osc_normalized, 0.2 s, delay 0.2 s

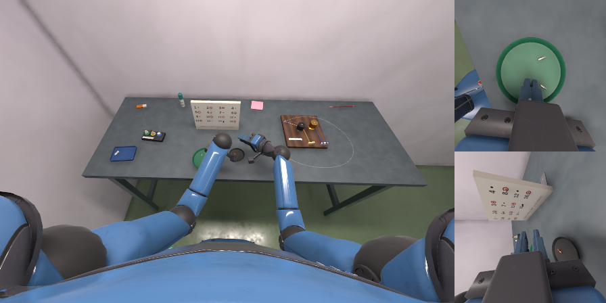R 622 -57 101, 64 68 -36, 0 -47 -88, 14. L 536 103 21, 17 32 -93, 88 -48 0, 4. Camera 101 2 759, 55 2 -83, 3 -100 0

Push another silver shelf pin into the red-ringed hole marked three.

[0.007, 0.039, 0.000, 0.000, 0.000, 0.000, 0.71, 0.067, 0.004, 0.088, -0.049, -0.029, -0.108, 1.00]
